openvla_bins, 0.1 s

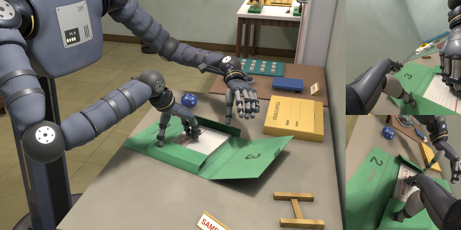R 7 69 1192, -3 92 38, 76 -23 61, 96, tips 15 -8 123, 21 106 124, 4 107 126, -13 107 122, -28 104 103. L 185 9 1184, -8 98 -21, -23 18 96, 96, tips 16 11 123, 21 -106 124, 4 -106 125, -12 -107 122, -28 -103 103. Base. Camera 1392, 0 -89 -45

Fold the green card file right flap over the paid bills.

128 128 128 128 128 128 255 128 128 128 128 128 128 128 128 128 128 128 128 128 128 128 126 133 127 128 129 128 255 128 128 128 128 128 128 128 128 128 128 128 128 128 128 128 128 128 128
